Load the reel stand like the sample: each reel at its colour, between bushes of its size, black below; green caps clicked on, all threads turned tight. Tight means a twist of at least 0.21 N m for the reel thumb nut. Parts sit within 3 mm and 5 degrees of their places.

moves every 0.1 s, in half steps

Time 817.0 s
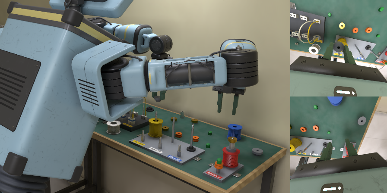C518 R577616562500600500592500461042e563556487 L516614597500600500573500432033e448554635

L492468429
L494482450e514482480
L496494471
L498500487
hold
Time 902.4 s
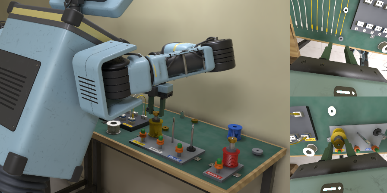C518 R515629587500600500589500455037e556555525 L419616651500600500573500432039e342564647

R500500500500394500500e500500500
R500500500500394500500
R500498500500418500500
R500500500500458500500
hold
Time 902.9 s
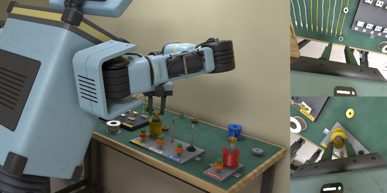C518 R515629587500600500598500521037e556556525 L419616651500600500573500432039e342564647

R500500500
R500500500500500500463
hold
hold
hold
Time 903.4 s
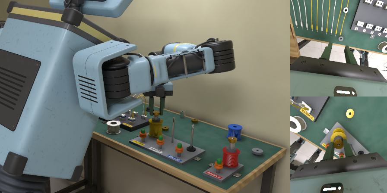C518 R515629587500600500598500521029e556556525 L419616651500600500573500432039e342564647

R500500500500508500500
R500500500500544500500
R500500500500584500500
R500500500500602500500e500492498
R500500500500606500500
